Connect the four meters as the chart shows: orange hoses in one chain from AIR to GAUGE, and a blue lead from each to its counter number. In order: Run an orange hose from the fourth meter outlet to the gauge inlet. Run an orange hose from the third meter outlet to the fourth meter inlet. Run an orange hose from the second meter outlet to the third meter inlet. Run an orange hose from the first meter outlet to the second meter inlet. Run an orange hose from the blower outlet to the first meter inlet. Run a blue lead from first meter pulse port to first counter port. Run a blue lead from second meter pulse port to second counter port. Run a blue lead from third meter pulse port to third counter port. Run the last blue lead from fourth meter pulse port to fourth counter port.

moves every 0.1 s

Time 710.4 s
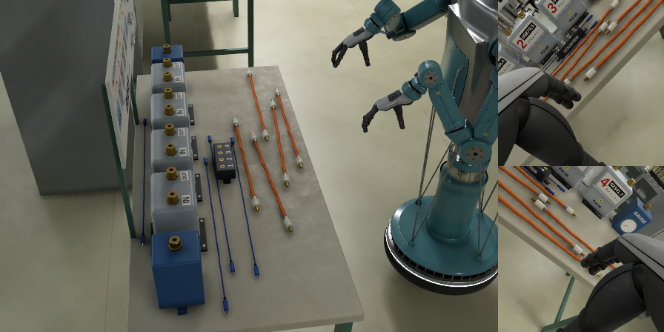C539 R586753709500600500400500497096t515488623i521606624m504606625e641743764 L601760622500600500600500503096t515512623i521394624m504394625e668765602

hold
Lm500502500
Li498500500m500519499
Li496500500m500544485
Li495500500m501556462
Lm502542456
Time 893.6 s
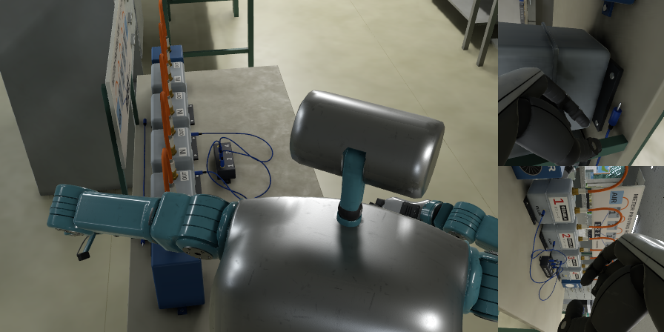C539 R577736500495566575405474517013t518528606i517567607m507544574e659707416 L411786534491577563401500486009t515470624i515436626m506456575e408695458

L514531510
L515534510501501501500
L510526507
L504515502
hold
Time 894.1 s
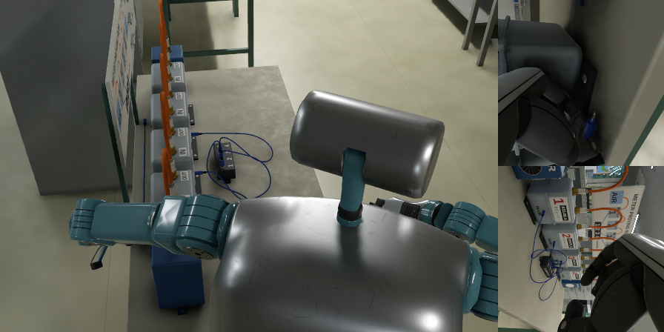C539 R577736500495566575405474517013t518528606i517567607m507544574e659707416 L416798538491576565401499487009t515470624i515436626m506456575e416708463

hold
Lt500498500i500503500
Lt500496500i501505500
Li501506500
Lt500496500i501507499
Lt500496500i501508499
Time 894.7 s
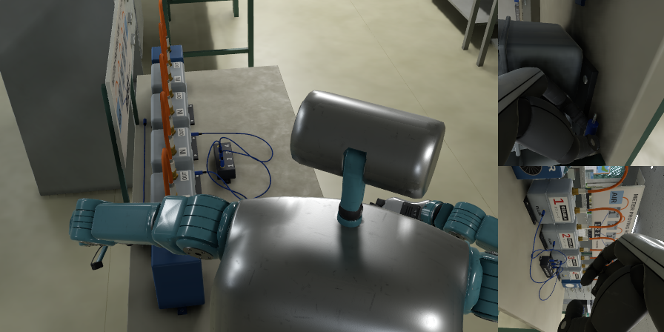C539 R577737500495566575405474517013t518528606i517567607m507544574e659707416 L417798538491576565401500487002t515466624i515440626m506456575e416708463

Lt500496500i501507499
Lt500500499i500503499
Lt500496499i501506498m500500499
Lt501492497i502510496m500500497
Lt501490497i502512496
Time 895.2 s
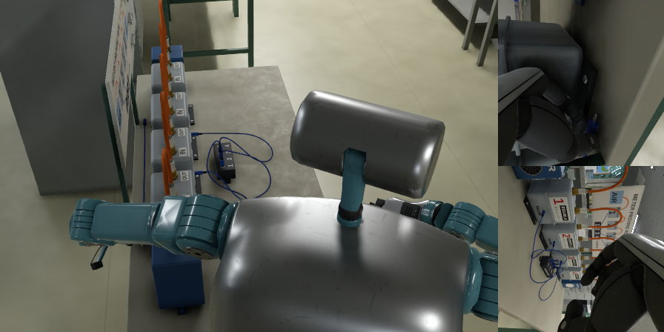C539 R577737500495566575405474517013t518528606i517567607m507544574e659707416 L417798538491576565401500487000t515464624i516442626m506456573e416708463

Lm500500497
Lm500500497
Lm500500497
Lm500500497
hold
L500502498m500500497
L500501490
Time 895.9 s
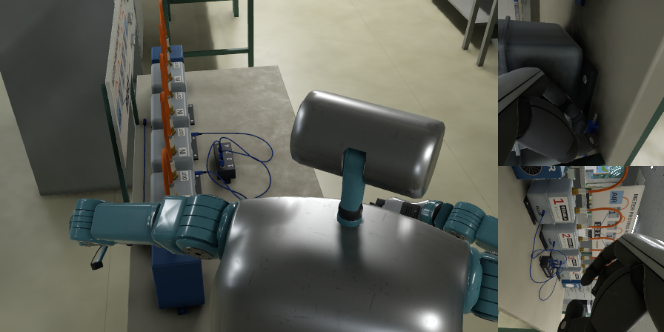C539 R577737500495566575405474517013t518528606i517567607m507544574e659707416 L417798537491576565401499487000t515464624i516443626m507456567e415708463

L502499480
L503498470m500500497
L504498465t501492498i502509497
L504499463t501495499i501506498
L504500463t501496499i501505499
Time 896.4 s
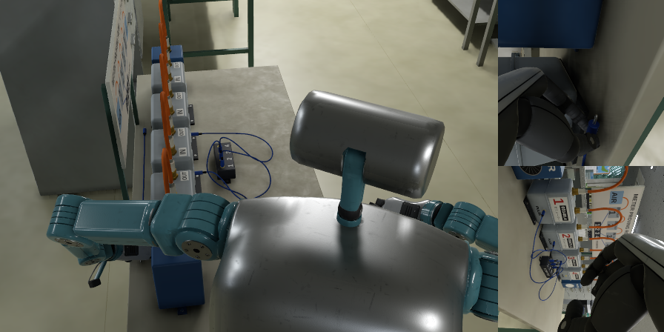C539 R577736500495566575405474517013t518528606i517567607m507544574e659707416 L418798521491576564401499487001t515465624i516443626m507456564e408699455

L504502467m500500501
L503503473t500496499i500504499
L502503484t500499499i500502499
L501502493t500501500i500500499m500500499
Lt500501500i500499500m500500499
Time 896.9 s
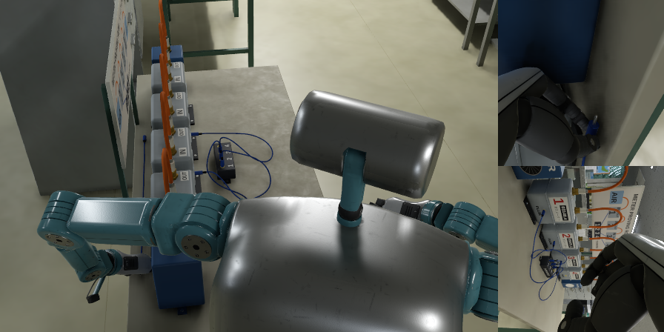C539 R577737500495566575405474517013t518528606i517567607m507544574e659707416 L420798511491576565401499487002t515467624i516442625m507456565e406695452

Lt500502500i500498500
Lt500502500i500497500
Lt501505500i500493500m500500501
Lt500504500i499492500m500501505
Li499492500m500501504
